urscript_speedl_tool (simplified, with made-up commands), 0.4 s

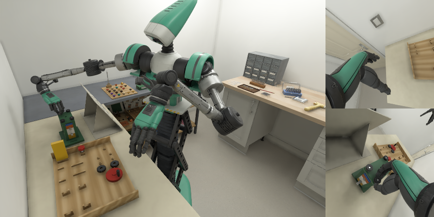R -655 599 1026, 0 100 0, 88 0 -47, 22, tips 15 27 125, 24 64 125, 6 64 126, -10 41 66, -22 39 59. L -55 397 492, 0 100 0, 55 0 83, 96, tips 15 12 123, 21 -106 124, 4 -106 125, -13 -107 122, -28 -104 102. Base. Camera 1631, 1 48 88, 100 -2 0

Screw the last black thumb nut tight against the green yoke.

right: speedl(in_tool([0.003, -0.002, 0.005, 0.02, -0.01, 1.06]), a=5)
right: rq_move(250)
right: set_thumb([0.005, 0.066, -0.024])
right: set_index([-0.005, -0.035, -0.010])
right: set_middle([-0.002, -0.031, -0.012])
right: set_ring([0.000, 0.001, -0.011])
right: set_little([0.004, 0.002, -0.010])
left: speedl(in_tool([0.000, 0.000, 0.000, 0.00, 0.00, 0.00]), a=5)
left: rq_move(0)
left: set_thumb([0.000, 0.000, 0.000])
left: set_index([0.000, 0.000, 0.000])
left: set_middle([0.000, 0.000, 0.000])
left: set_ring([0.000, 0.000, 0.000])
left: set_little([0.000, 0.000, 0.000])
set_base([-0.001, 0.000, -0.002])
